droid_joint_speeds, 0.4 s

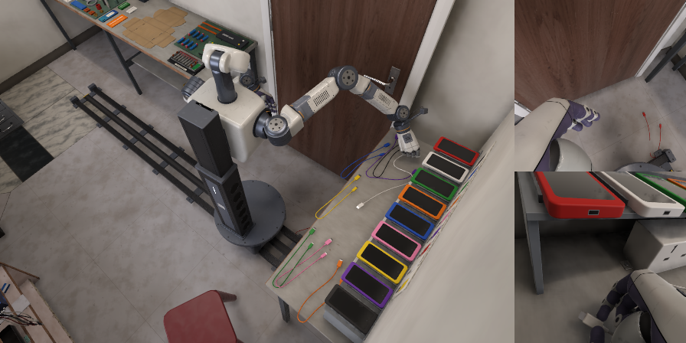R joints 104 15 136 71 -5 34 -55, 488 -688 807, 25 -28 -93, -74 -67 0, 2, tips 18 33 107, 19 55 108, 7 45 65, -10 42 58, -21 41 52. L joints 14 27 -26 126 51 -96 53, 364 64 785, -50 -44 -74, -86 21 46, 96, tips 15 12 123, 21 -106 124, 4 -106 125, -13 -107 122, -28 -104 102. Torso joints 609. Base. Camera -589 -728 2104, 39 39 -84, 59 -80 -10

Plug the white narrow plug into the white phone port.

[-0.02, 0.12, 0.12, -0.19, -0.17, -0.31, -0.39, 1.00, 0.000, 0.000, 0.000, 0.000, 0.000, 0.000, 0.000, 0.000, 0.000, 0.000, 0.000, 0.000, 0.000, 0.000, 0.000, 0.00, 0.00, 0.00, 0.00, 0.00, 0.00, 0.00, 0.00, 0.000, 0.000, 0.000, 0.000, 0.000, 0.000, 0.000, 0.000, 0.000, 0.000, 0.000, 0.000, 0.000, 0.000, 0.000, 0.000, 0.000, 0.000, 0.000]
